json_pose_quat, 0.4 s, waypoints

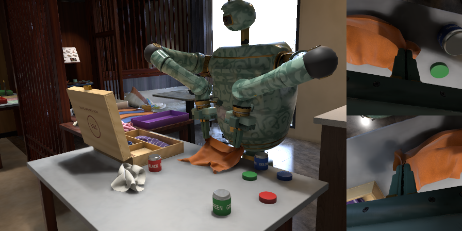R 314 -27 86, 3 14 -99, 1 99 14, 2. L 318 142 86, 4 -14 -99, 1 99 -14, 2. Base. Camera 1170 835 437, -61 -77 -21, -78 63 -5
{"right": {"position": [0.314, -0.027, 0.086], "rotation": [0.016, 0.006, 0.997, 0.071], "gripper": 0.002}, "left": {"position": [0.318, 0.142, 0.086], "rotation": [0.018, 0.003, 0.997, -0.070], "gripper": 0.002}, "base": [0.000, 0.000, 0.000]}

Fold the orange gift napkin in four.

{"right": {"position": [0.326, -0.028, 0.125], "rotation": [0.008, 0.006, 0.998, 0.069], "gripper": 0.004}, "left": {"position": [0.330, 0.142, 0.125], "rotation": [0.010, 0.002, 0.998, -0.070], "gripper": 0.004}}
